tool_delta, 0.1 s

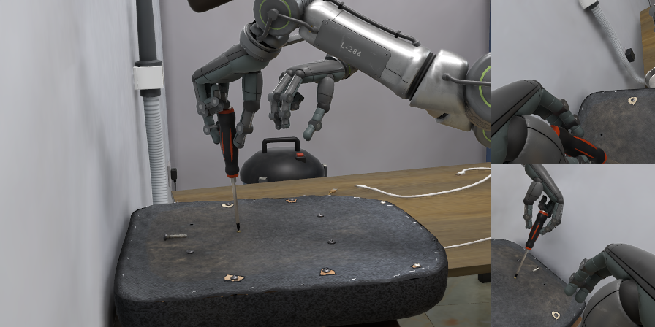R 84 298 1537, -33 87 -37, -78 -47 -42, 44, tips 18 24 148, 28 86 149, 8 86 149, -12 48 79, -26 47 71. L -36 261 1295, -10 99 2, 72 9 -69, 22, tips 18 -36 148, 28 -76 149, 8 -76 149, -12 -51 66, -26 -50 61. Camera 672, -1 23 97, 100 4 0

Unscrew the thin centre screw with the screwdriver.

R500500500500500500501t500500500m500501499r500500499l500500500 L499501500500500494486t500490497i500503499m500507497r499500500l501501501
